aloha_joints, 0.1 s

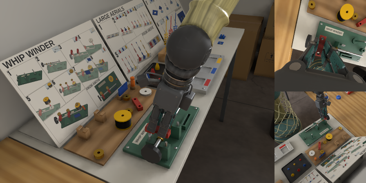R joints 132 -13 40 96 126 39 82, 712 211 125, 26 -1 -96, -7 -100 0, 19. Torso joints 575. Camera 557 653 537, 36 -75 -55, -91 -40 -5
[2.299, -0.222, 0.695, 1.669, 2.192, 0.675, 1.430, 0.17, 0.575]

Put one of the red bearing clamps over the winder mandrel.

[2.296, -0.228, 0.692, 1.669, 2.190, 0.669, 1.437, 0.00, 0.575]
